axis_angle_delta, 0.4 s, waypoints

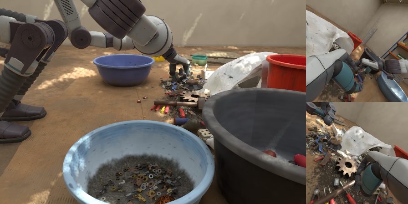R 813 131 169, 10 8 -99, 90 41 12, 0, tips 24 48 133, 27 71 135, 9 55 79. L 725 300 288, -26 -89 -37, -96 28 0, 30, tips 21 -23 153, 22 -93 155, 9 -54 93. Camera 548 -975 512, 10 92 -38, 99 -10 2

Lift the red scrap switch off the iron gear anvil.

right position: -4.9 -5.6 3.6; rotation: 0.10 -0.09 0.99 18.4; thumb: 0.1 0.7 -0.4; index: 0.1 -0.9 -0.5; middle: 0.0 0.0 0.0
left position: -0.4 -10.6 -1.4; rotation: -0.96 -0.21 0.18 0.2; gripper: 2.9; thumb: 0.0 0.0 0.0; index: 0.0 0.0 0.0; middle: 0.0 0.0 0.1
